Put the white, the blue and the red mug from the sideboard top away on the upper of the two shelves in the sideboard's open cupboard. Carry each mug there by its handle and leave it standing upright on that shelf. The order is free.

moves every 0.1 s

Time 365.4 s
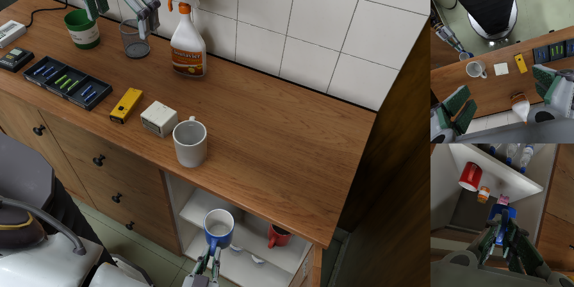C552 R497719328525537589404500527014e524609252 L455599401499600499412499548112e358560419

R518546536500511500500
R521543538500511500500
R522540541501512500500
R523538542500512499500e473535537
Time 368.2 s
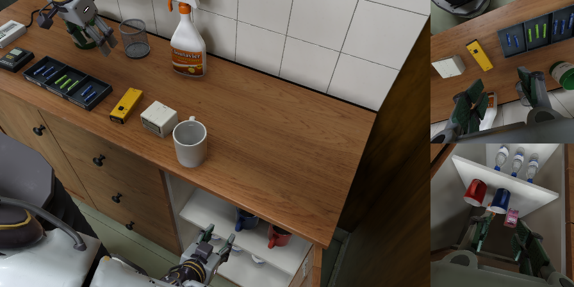C552 R500720340538556573411500546050e525609256 L423635436514597522415500552064e315576420

R483442487492493504500e511453469 L475526526505501497497
R482438491492490504500 L480519520504501497500
R482438496491488503504 L486513514503500498500
R484445505492486502500 L492507507502500499500
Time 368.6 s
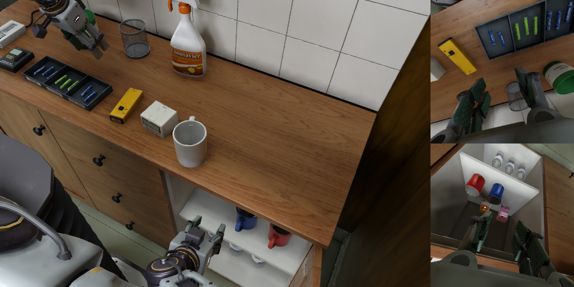C552 R493695336526567569406501534053e528589242 L415644445518594528415501553061e306579417

R486454513493485502500 L495503504
R487460518495485502503 L498501501501500500500
R490466520496486501500 L499500501
R492472521496487501500
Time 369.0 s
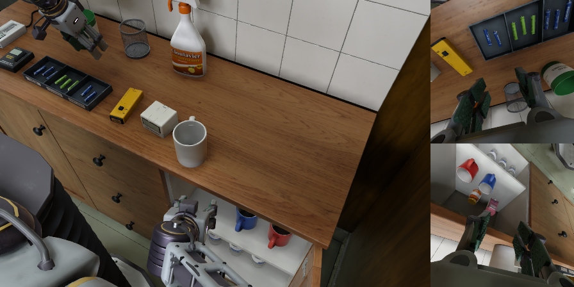C552 R488678343510573567401501514057e527578235 L414646446518594529415500553061e305579416

R493475523497488501500 L499498499
R494476522497489500509
R495475519495490500500
R496473517494492500500
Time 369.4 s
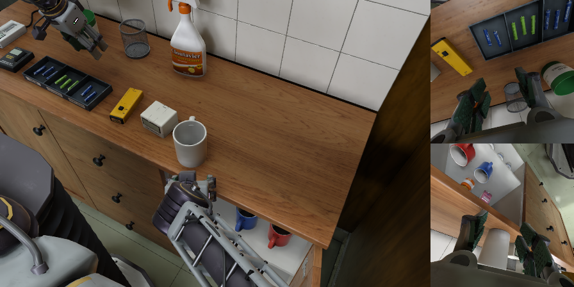C552 R486668352499577564400500498066e528577236 L414645446518594529415500553061e305579416

R497472515494493500500
R496472515494494500511
R498468514492495499500
R499462513489497499500
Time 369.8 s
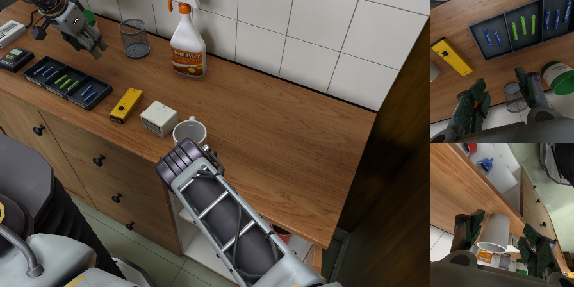C552 R485657358494583556401500489077e529577240 L414645446518594529415500553061e305579416

R500460511488498499505
R500466508489500499500
R500475505492501499500
R500484502495501500500e504497514
